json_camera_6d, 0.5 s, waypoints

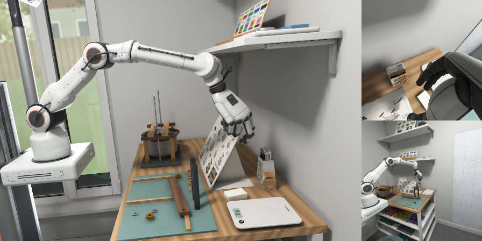R 216 47 1084, 5 75 66, 69 45 -57, 66, tips 21 23 177, 34 109 178, 9 111 178, -14 57 94, -31 55 85. Base. Camera 554, -8 -97 -21
{"arm": {"position": [0.216, 0.047, 1.084], "rotation": [0.725, -0.480, 0.493, 0.686, 0.450, -0.571], "gripper": 0.066, "thumb": [0.021, 0.023, 0.177], "index": [0.034, 0.109, 0.178], "middle": [0.009, 0.111, 0.178], "ring": [-0.014, 0.057, 0.094], "little": [-0.031, 0.055, 0.085]}, "base": [0.000, 0.000, 0.000]}

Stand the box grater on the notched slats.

{"arm": {"position": [0.276, 0.066, 1.065], "rotation": [0.361, -0.617, 0.699, 0.925, 0.145, -0.351], "gripper": 0.065, "thumb": [0.021, 0.023, 0.177], "index": [0.034, 0.110, 0.178], "middle": [0.009, 0.111, 0.178], "ring": [-0.015, 0.057, 0.094], "little": [-0.030, 0.056, 0.084]}, "base": [0.000, 0.000, 0.000]}
